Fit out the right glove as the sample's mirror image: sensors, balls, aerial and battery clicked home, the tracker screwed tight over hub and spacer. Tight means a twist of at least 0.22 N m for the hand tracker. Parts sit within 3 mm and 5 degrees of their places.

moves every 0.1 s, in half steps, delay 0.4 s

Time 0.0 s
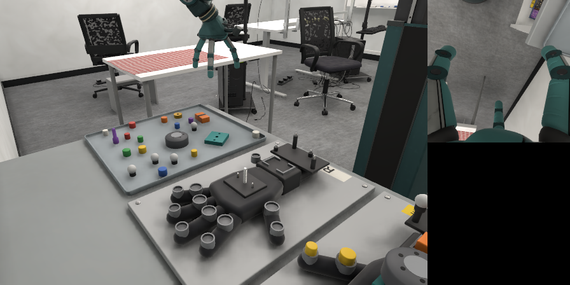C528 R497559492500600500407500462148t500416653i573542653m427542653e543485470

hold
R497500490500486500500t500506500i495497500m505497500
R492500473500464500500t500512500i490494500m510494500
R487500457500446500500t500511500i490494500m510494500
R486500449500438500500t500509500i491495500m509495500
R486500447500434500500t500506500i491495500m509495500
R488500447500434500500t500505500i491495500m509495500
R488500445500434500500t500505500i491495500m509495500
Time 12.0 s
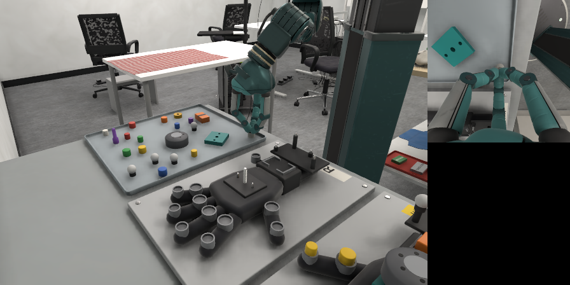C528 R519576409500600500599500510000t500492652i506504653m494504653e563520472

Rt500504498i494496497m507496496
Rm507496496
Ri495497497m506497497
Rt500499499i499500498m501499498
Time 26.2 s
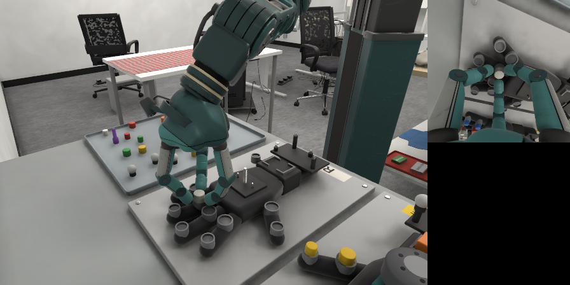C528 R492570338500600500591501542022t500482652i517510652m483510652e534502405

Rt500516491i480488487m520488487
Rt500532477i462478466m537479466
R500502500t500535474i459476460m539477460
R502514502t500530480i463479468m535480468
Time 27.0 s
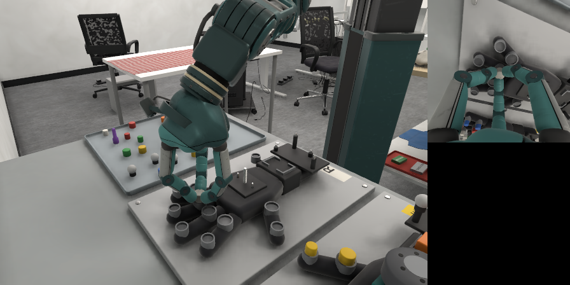C528 R492570338499600500591501542010t500488651i513508652m489506651e534502405

Rt500539467i455474450m543475450
R504526506i456474451
R500508502
R500500502
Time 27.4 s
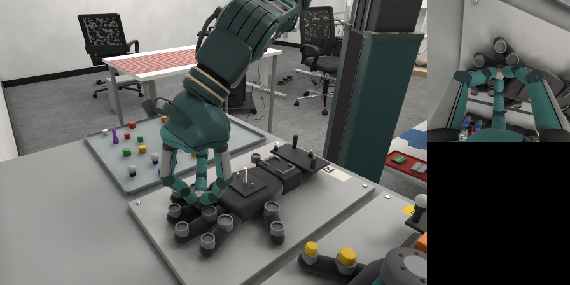C528 R492571338498600498590503543010t500488651i513507650m489506650e534502405

R500494502
R502494502500500500500
Rt500535473i458476458m540477458
Rt500532476i461477463m538478463
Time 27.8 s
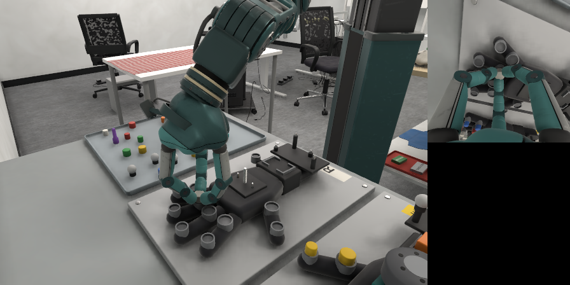C528 R492571338500600500591500542009t500488651i513507650m489506650e534502405

Rt500536472i458476456m541477456
Rt500530479i463479467m535480467
Rt500511495i485492492m514492492
Rt500499500i500500501m500500501
Rt500499500i501500500m499500500
Rt500499499i501501499m499500499
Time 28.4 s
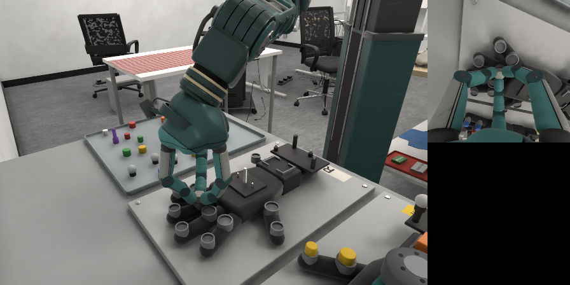C528 R492571338500600500591500542010t500488651i513507651m489506651e534502405

Rt500499499i501501499m499501499
Rt500495499i504502499m495503499
Rt500493500i505503500m494504500
Rt500494501i504502501m495503501
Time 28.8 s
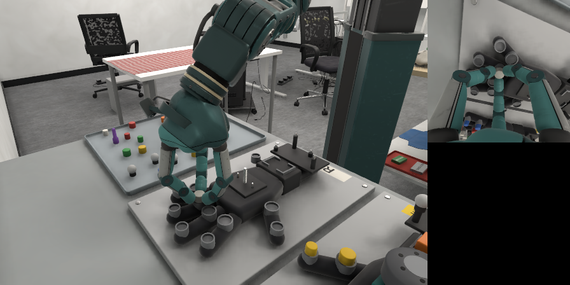C528 R492570338500600500591500542015t500485652i515509652m487508652e534502405

hold
R498496502
R495468508500502500500
R488442519500504500500
R472444548500506500500
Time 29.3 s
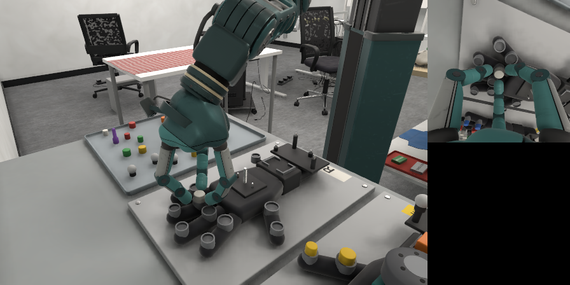C528 R492570338500600500591500542027t500478652i519511652m482511652e534502405

R458462577500508500500
R449478592500508498500
R446490596500508498500
R446500596502510500500
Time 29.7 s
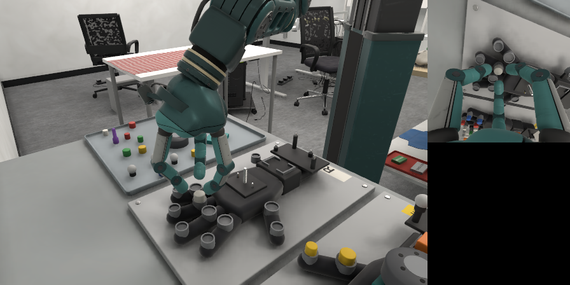C528 R491564340500600500591500541029t500477652i520512652m481511652e534504407

R448504594502512500500
R447506594502512500500
R447508594500510500500
R447510594500510500500
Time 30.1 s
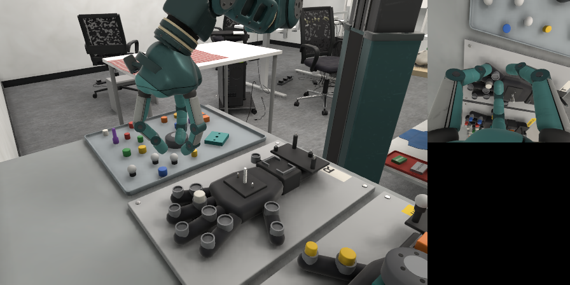C528 R480558358500600499593500536029t500477652i520512652m481511652e533510419

R448514594500512500500
R448514594502512500500
R447516594502510502500
R447516594500510502500
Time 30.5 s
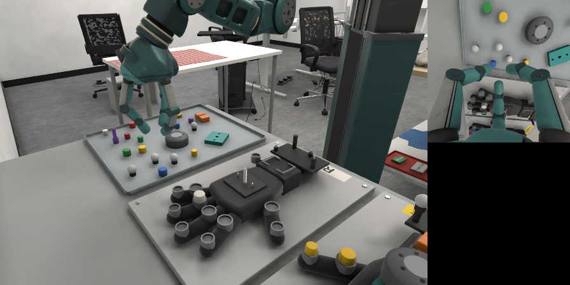C528 R469559379500600500596500528029t500477652i520512652m481511652e531514430

R449518592500510500500
R449520592502510500500
R451522588502508500500
R460522571500506502500
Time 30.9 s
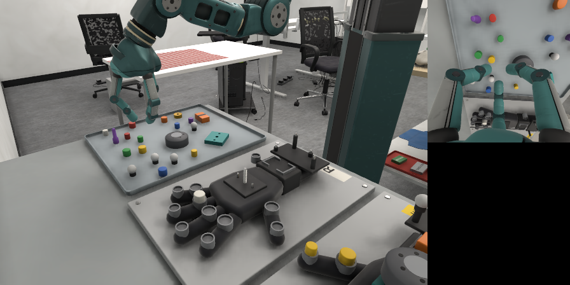C528 R459561396500600500598500520029t500477652i520512652m481511652e529516438

R470518552500504502500
R484510529
hold
hold
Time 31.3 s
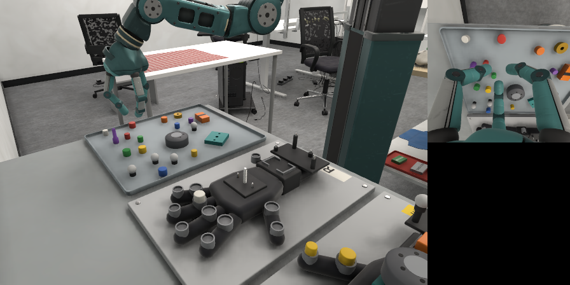C528 R448566417500600500599500513029t500477652i520512652m481511652e525515444

hold
hold
R496504504t500502500i498499500m502499500
R493508508t500504499i494497498m505497498
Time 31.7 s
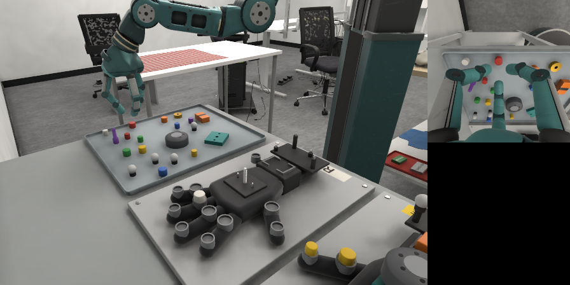C528 R442569426500600500599500511029t500477652i520512652m481511652e523515446

R493514508500504500500t500517492i479488488m521488488
R498522504500506500500t500502499i497498499m503498499
R498532502500504500500t500511495i487492493m513492493
R500538500t500492505i509505506m490506506
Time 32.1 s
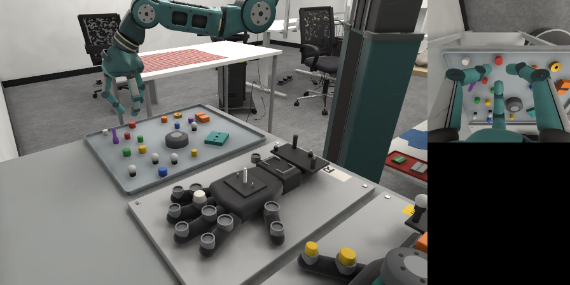C528 R442569426500600500599500511028t500478652i520511652m481511652e523515446

R500530500
R500518500t500492504
Ri506504503
hold
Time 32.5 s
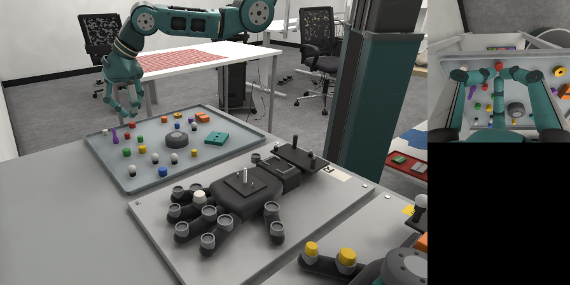C528 R441574427500600500600500508005t500487649i509505648m492505648e522515446

hold
hold
Rt500505500i495497500m504498500
hold
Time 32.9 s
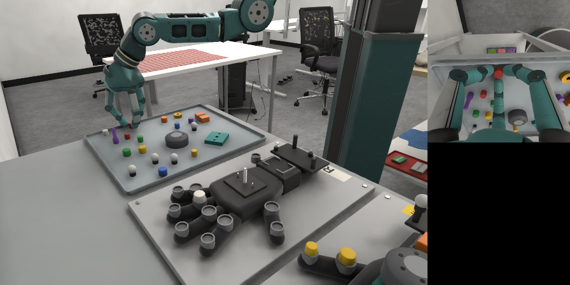C528 R441579427500600500600500508021t500481652i516509652m484510652e522514446

Rt500505500i495497500m504497500
Rm505497500
Rt500504498i493496496m506497497
Rt500511494i484491490m514492491
Rt500518489i477486483m522487484
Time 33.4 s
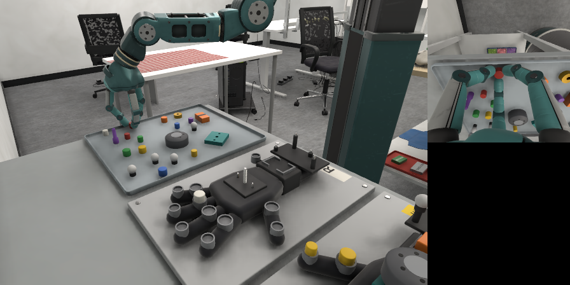C528 R441578427500600500600500508016t500484653i514508653m486508653e522514446

Rt500519489i476486483m523487484
R505486492t500518490
R512460481
R523444460500498500500
R537446435500494500500
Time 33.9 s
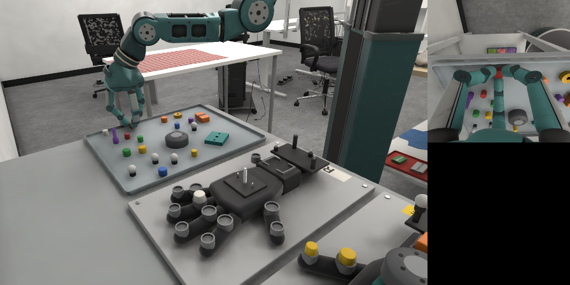C528 R441578427500600500600500508012t500486652i512507652m488507652e522514446

R546454419500494500500
R549460412500494500500
R549466412500494498500
R549468412500492498500
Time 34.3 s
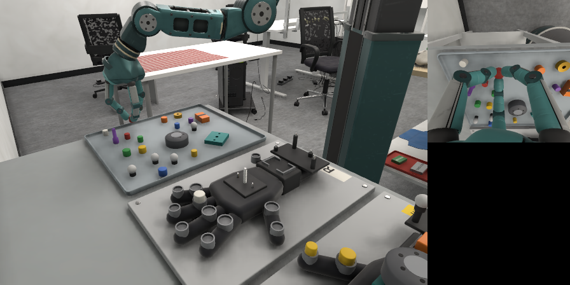C528 R444571423500600500600500509011t500487652i512507652m488507652e524515445

R549468412500492498500
R551468410500492500500
R551468410500492500500
R551470410500492498500
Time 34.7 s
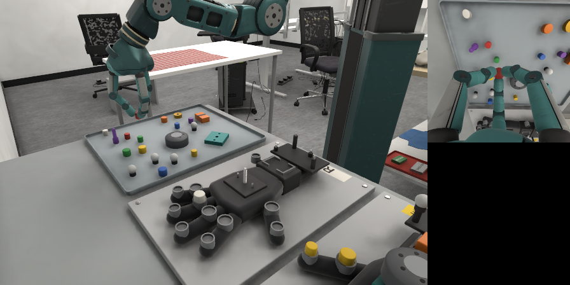C528 R454562405499600500599501513011t500487652i512507652m488507652e528516439

R551472410500494498500
R551474410498494500500
R551476410498492500500
R551476410500492498500
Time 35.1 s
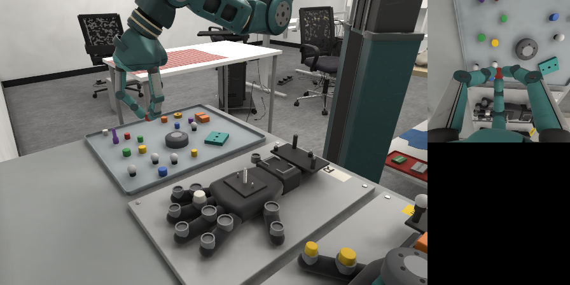C528 R465555385499600500598501519011t500487652i512507652m488507652e530514431

R551478408500492500500
R551480408500494500500
R551482408500494500500
R551486410498494500500
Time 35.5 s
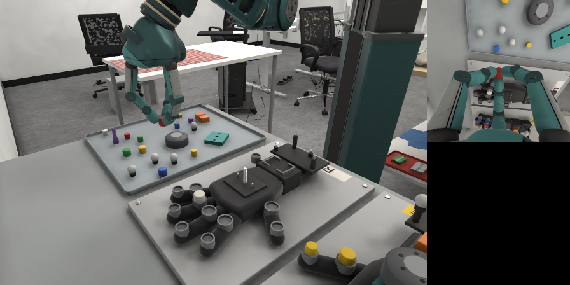C528 R475550368499600500597501524011t500487652i512507652m488507652e531511421

R546494419498494500500
R537502437
R523504462
R511502485
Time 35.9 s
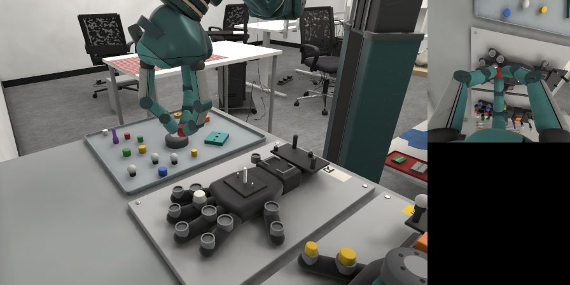C528 R488545346500600501596500529011t500487652i512507652m488507652e533504408

R500500498
hold
R500500502500498500500
R500500500
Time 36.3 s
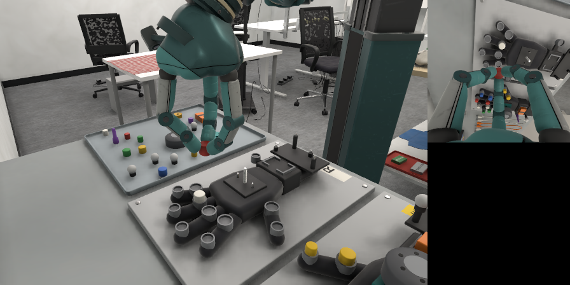C528 R495545332500600500595500532011t500487652i512507652m488507652e535497398

hold
R500504500
R500518500e500518500
R500534502e500536500
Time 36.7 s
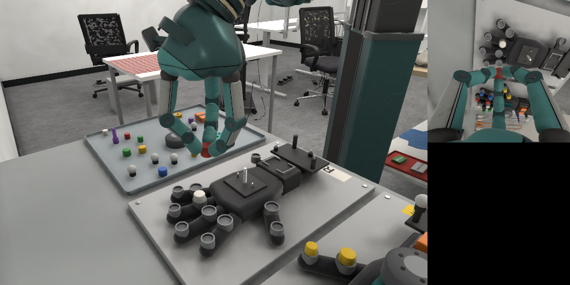C528 R496545331500600500595500532011t500487652i512507652m488507652e535497398

R500546502e500544500
R500550500e500542502
R500548500e500540500
R500540500e500540500
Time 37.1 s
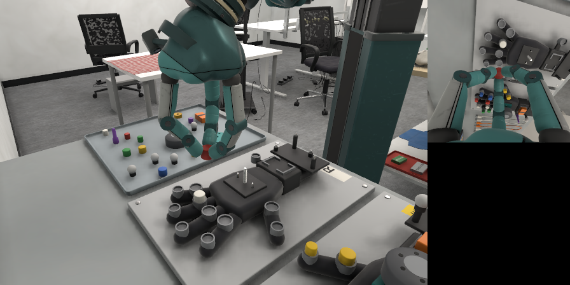C528 R496546331500600500595500533011t500487652i512507652m488507652e535498398

R500526500e498540498
hold
hold
hold
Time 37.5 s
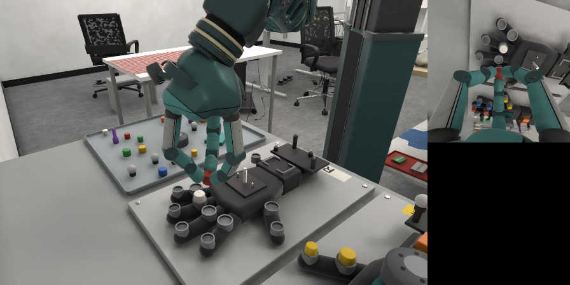C528 R496556331500600500595500533011t500487652i512507652m488507652e535507399

hold
hold
R498518502
R498534502
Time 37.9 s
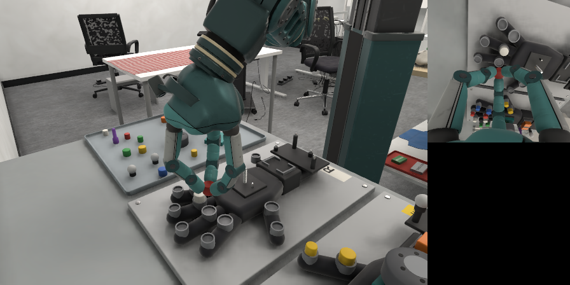C528 R496561331500600500595500533011t500487652i512507652m488507652e535512398

R500538502
R500530500
R500520500
R500512500
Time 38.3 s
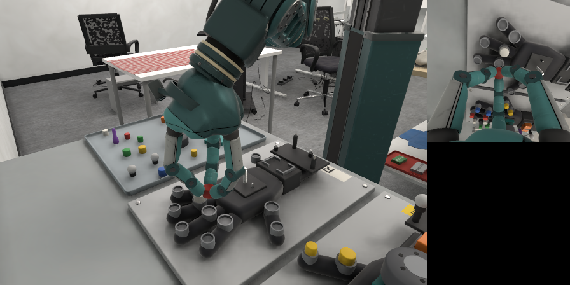C528 R496562331500600500594500533011t500487652i512507652m488507652e535512398

R500510500
R500510502
R500506500
hold
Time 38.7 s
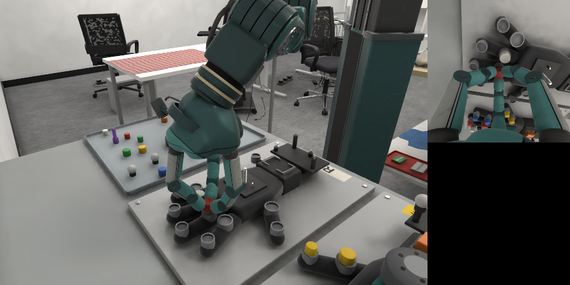C528 R496569331500600500595500533011t500487652i512507652m488507652e535513399

hold
R500516502t500521487i472483479m527485479
R502528504t500533475i460476459m540477460
R504536506t500538469i455474448m544475450
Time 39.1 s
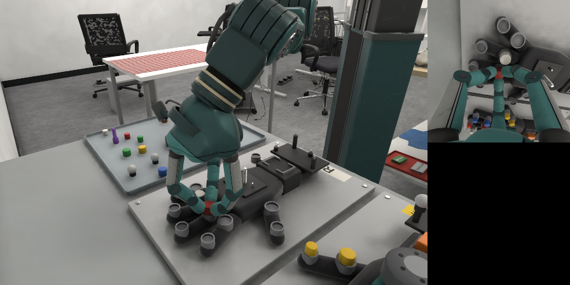C528 R496570331499600500595501533011t500487652i512507652m488507652e535513399

R503544508t500538468i455474448
R503548508
hold
R502526504
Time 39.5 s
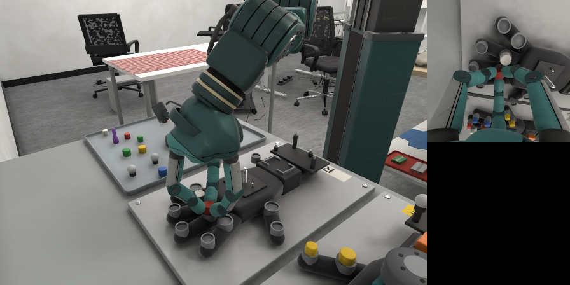C528 R496571331499600499594502533010t500488651i512507651m488507651e535513399

R500508502
R500498500
R500494500
hold
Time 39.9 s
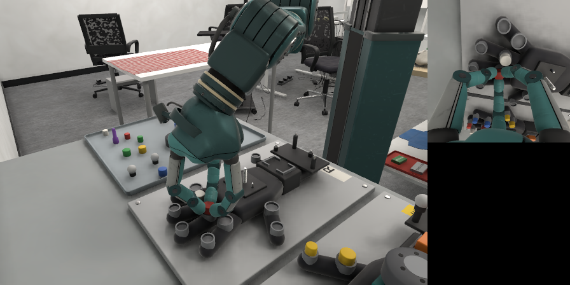C528 R496571332498600498594502533010t500488650i512507650m488507650e535513399

hold
Rt500530478i462478464m537479466
Rt500511494i484491491m515491491
Rt500499500i500500501m500500501
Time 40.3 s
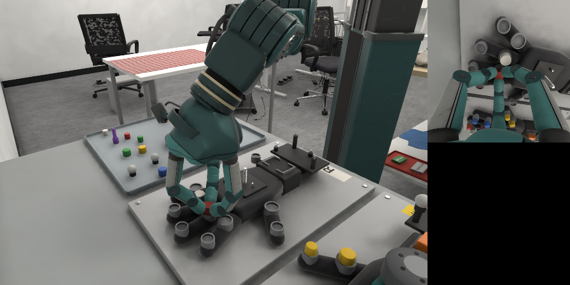C528 R496571331500600500595500533010t500488650i512507651m488507650e535513399

Rt500499500i501500500m499500500
Rt500499499i501500499m499500499
Rt500499500i501500499m499500499
Rt500499500i500500499
Rt500499500i500500499m500500499
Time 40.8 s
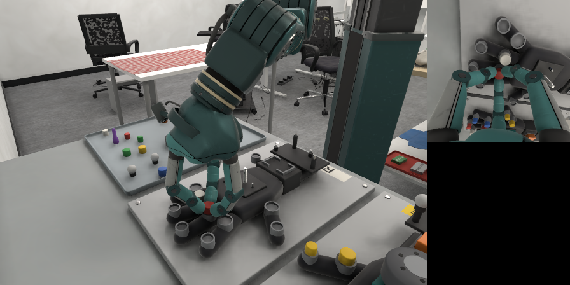C528 R496570331500600500595500533013t500486651i513507652m487507652e535513399

R500494502t500500499
R500470502
R499446508t500499500i501501500m499501500
R495448540500504498500t500497502i502501501m498501502
R488466573500506498500t500497502i502501501m497502502
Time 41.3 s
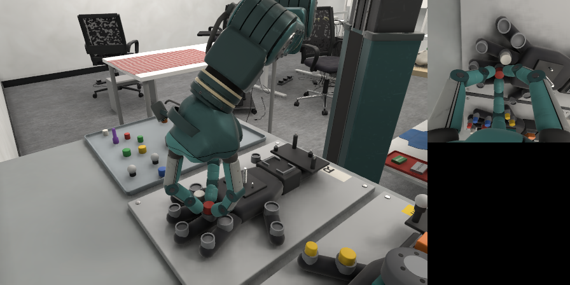C528 R495570331500600500595500533017t500484651i515509652m486508651e535513399

R485488593500506500500t500497501i502501501
R484502599500506500500t500498501
R484512599502508500500
R484514597502508500500
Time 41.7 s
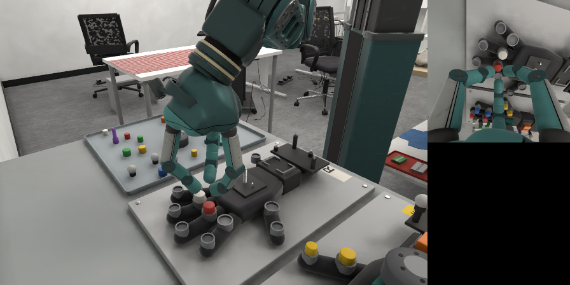C528 R495561335500600500595500531018t500483651i515509651m485509651e535515401

R484518597502508498500
R484520597502508498500
R485524595502506500500
R485526587500506500500
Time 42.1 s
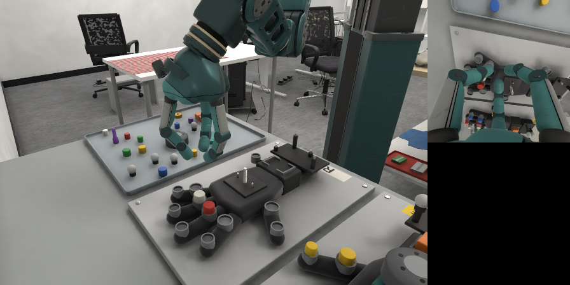C528 R492560355500600499596501527023t500480652i517510652m483510652e536525416

R489526569
R492522548
R496514524502502500500
R498504506
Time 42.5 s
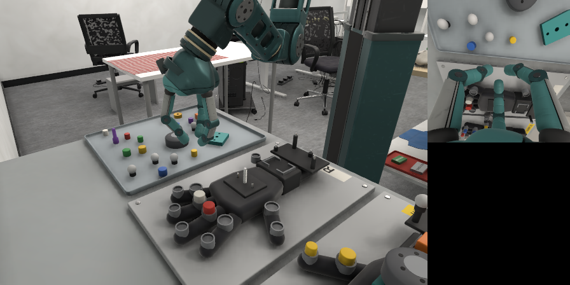C528 R488564376500600500598500521023t500480653i517510652m483510652e539532430

hold
R500500500
R500502500
R500516500
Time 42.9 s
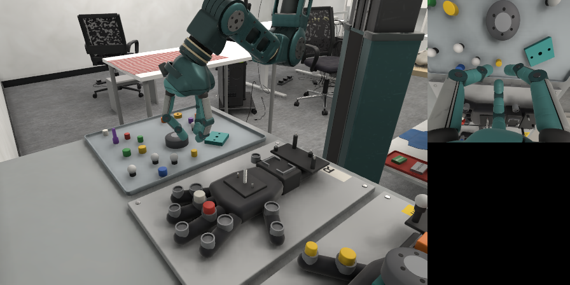C528 R486569387500600500598500519023t500480653i517510652m483510652e542535438

R500530500
R500538500
R500538500
R500530500
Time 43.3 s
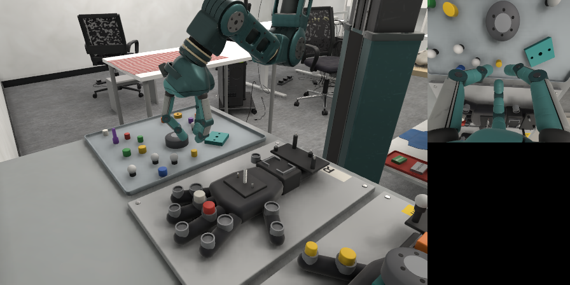C528 R486569387500600500598500519023t500480653i517510652m483510652e542535438

R500518500
R500508500
hold
hold
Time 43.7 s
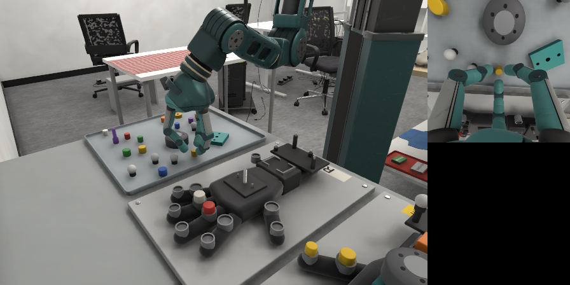C528 R486577387500600500598500519023t500480653i517510652m483510652e544535440

Rt500503500i498499500m502499500
Rt500505500i496498500m504498500
Rt500506500
Rt500505500i496498500m504497500
Rt500505500i496498500m504497500
Rt500506500i496498500m504497500
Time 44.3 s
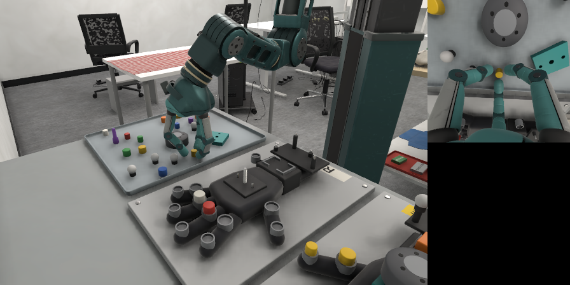C528 R486579387500600500598500519023t500480653i517510652m483510652e544535440

Rt500501500i499499500m501499500
Rt500507495i490494494m510495494
Rt500514491i481489488m518489488
Rt500520488i476486483m524486483
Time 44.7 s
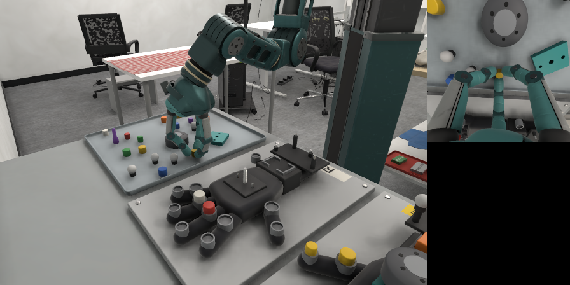C528 R486579387500600500598500519012t500487653i513507653m488507653e544535440

R500496498t500518489
R503476486500498500500t500518490m522487484
R504454470
R511452443500496500500
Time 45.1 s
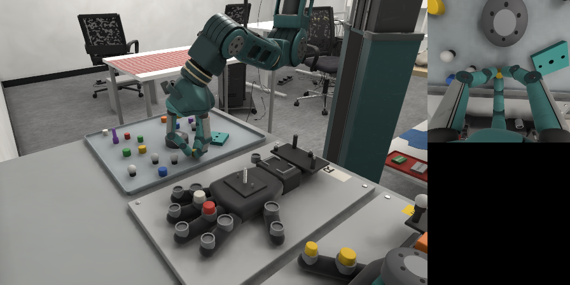C528 R486579387500600500598500519009t500488652i512507652m489506652e544535440

R519460417500494500500
R526468404500494500500
R532472404500494500500
R535476406500494500500
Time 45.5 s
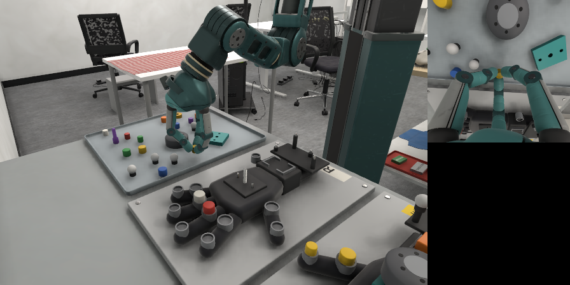C528 R487575385500600500598500520007t500489652i511506652m490506652e543535438

R539478409500492500500
R543480409498492500500
R549480412498494500500
R555482414500494500500
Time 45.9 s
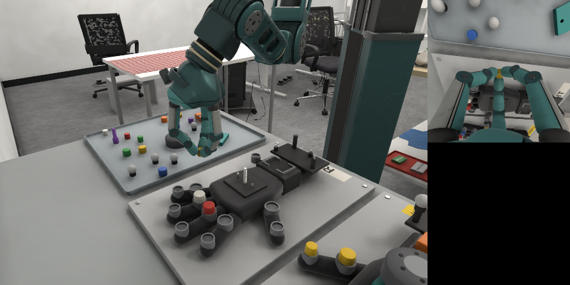C528 R492566365500600500597500524007t500489652i511506652m490506652e539530424

R559486418500492500500
R562490423498494500500
R564496429498494500500
R553504444
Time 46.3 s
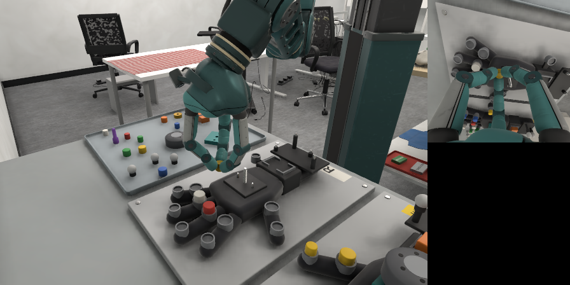C528 R500563348500600500596500529007t500489652i511506652m490506652e540523410

R537510459
R518508477498498500500
R504502494
hold
